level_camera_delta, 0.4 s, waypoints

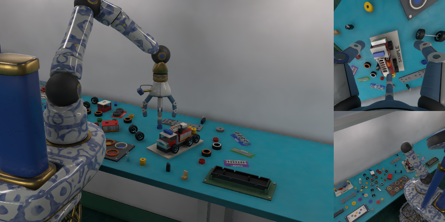R -15 610 1401, 0 100 -10, -2 10 100, 119, tips 0 -67 147, 59 34 147, -58 34 147. Base. Camera 757, 1 39 92, 100 -2 0

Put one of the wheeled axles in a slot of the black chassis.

R373500573496474500501t500500500i500500500m500500500 B500500500
